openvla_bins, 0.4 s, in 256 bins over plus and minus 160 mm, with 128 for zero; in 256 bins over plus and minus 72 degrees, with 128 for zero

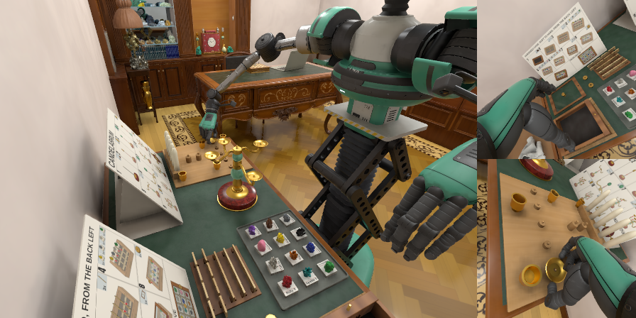R -128 -87 1184, 1 84 54, -26 52 -81, 33, tips 15 14 109, 15 80 110, 6 44 74, -10 41 66, -22 39 60. L 262 94 346, 0 85 53, 91 -22 34, 96, tips 15 12 123, 21 -106 124, 4 -106 125, -13 -107 122, -28 -104 102. Base. Camera 579, 0 -85 -53

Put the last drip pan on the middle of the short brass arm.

128 128 128 128 128 128 75 129 132 126 129 124 126 128 128 128 128 128 128 128 128 128 128 128 128 128 128 128 255 128 128 128 128 128 128 128 128 128 128 128 128 128 128 128 128 128 128
